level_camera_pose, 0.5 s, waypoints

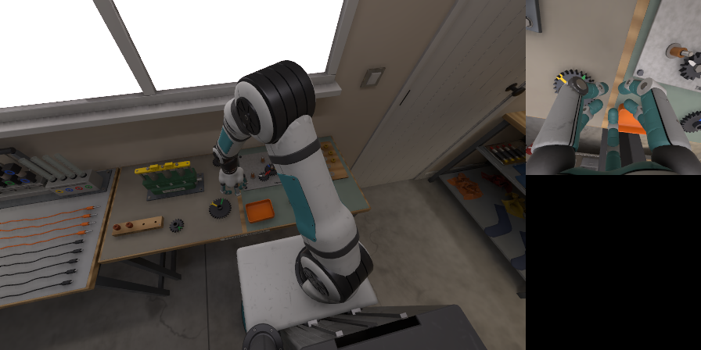R -126 777 452, 0 100 1, 88 0 -47, 36, tips 0 -26 146, 25 -8 146, 15 21 147, -16 21 147, -25 -8 147. Base. Head -12 56. Camera 854, 0 83 56, 100 0 0
R469694363500600501588500453036t500500500i500500500m500500500r500500500l500500500 B500500500 E500500

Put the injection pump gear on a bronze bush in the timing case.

R451696348500600500595500469036i500500499m500501500 E499500
